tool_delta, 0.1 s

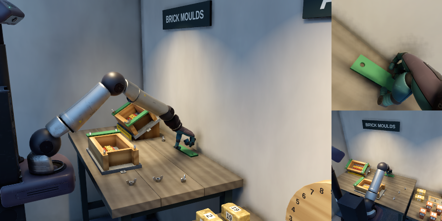R 90 559 1582, 0 100 0, 88 0 47, 31, tips 16 15 108, 16 79 108, 6 43 74, -10 40 66, -21 39 59. Base. Camera 575, 0 22 98, 100 2 0

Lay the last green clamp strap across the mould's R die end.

R502501520500500500494t500505499i500496500m500500499r500500499l499500499
